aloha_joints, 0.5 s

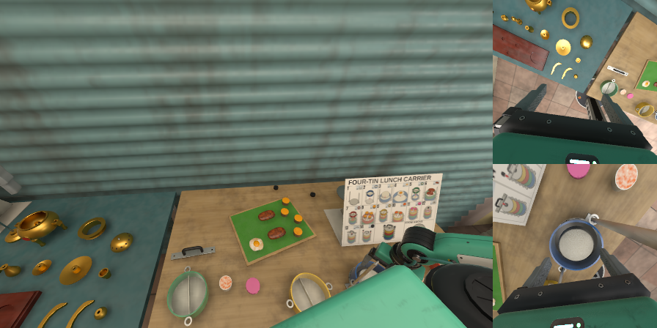R joints 71 111 -122 127 -120 47 91, 195 -532 111, 1 0 -100, -91 -42 0, 97. L joints -27 131 26 100 125 -77 25, 548 402 501, 0 0 -100, 0 -100 0, 110. Torso joints 786. Base. Head -20 40. Camera 133 -30 787, 72 -26 -65, -34 -94 0
[-0.475, 2.293, 0.457, 1.747, 2.180, -1.352, 0.444, 1.00, 1.238, 1.943, -2.131, 2.218, -2.100, 0.820, 1.591, 0.88, 0.786, 0.000, 0.000, 0.000, -0.348, 0.699]

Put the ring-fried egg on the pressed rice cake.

[-0.480, 2.296, 0.458, 1.743, 2.181, -1.350, 0.443, 1.00, 1.292, 1.898, -1.884, 2.342, -1.942, 1.098, 1.652, 0.66, 0.787, 0.000, 0.000, 0.000, -0.347, 0.700]
